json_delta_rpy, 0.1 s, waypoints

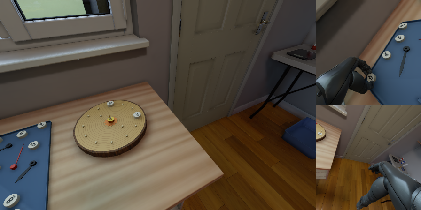R 298 -378 362, 1 0 -100, 100 0 1, 96, tips 15 -12 123, 21 106 124, 4 106 125, -13 107 122, -28 104 102. L 427 728 26, 0 0 -100, -100 -8 0, 22, tips 15 -29 124, 24 -66 125, 6 -67 125, -9 -41 61, -21 -40 55. Base. Head 3 29. Camera 184 5 465, 76 4 -65, 5 -100 -1

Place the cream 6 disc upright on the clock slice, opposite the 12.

{"right": {"position": {"x": 0.1, "y": 0.5, "z": 0.2}, "rotation": {"roll": -0.1, "pitch": 0.5, "yaw": 0.1}}, "left": {"position": {"x": 0.4, "y": 0.3, "z": -1.1}, "grip": 0.09, "thumb": {"thumb_x": 0.0, "thumb_y": -5.8, "thumb_z": -1.4}, "index": {"index_x": 0.1, "index_y": 2.7, "index_z": -0.3}, "middle": {"middle_x": 0.0, "middle_y": 0.9, "middle_z": 0.0}, "ring": {"ring_x": -1.0, "ring_y": -1.1, "ring_z": -1.7}, "little": {"little_x": 0.2, "little_y": -1.3, "little_z": -1.5}}, "base": {"forward": 0.1, "left": 0.0, "turn_left": 0.0}, "head": {"pan": 0.9, "tilt": -0.7}}
